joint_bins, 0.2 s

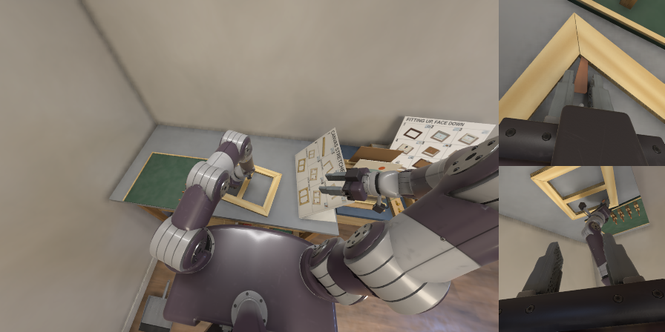R joints 41 1 19 129 -128 -59 37, 326 -217 366, 30 63 -72, -90 44 1, 52. L joints -14 73 13 81 132 -45 -16, 419 220 30, -16 59 -79, 96 27 0, 22. Torso joints 879. Base. Camera 13 10 883, 55 9 -83, 15 -99 0

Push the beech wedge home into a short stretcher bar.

128 128 128 128 128 128 128 140 127 122 128 132 131 127 130 60 128 128 128 128
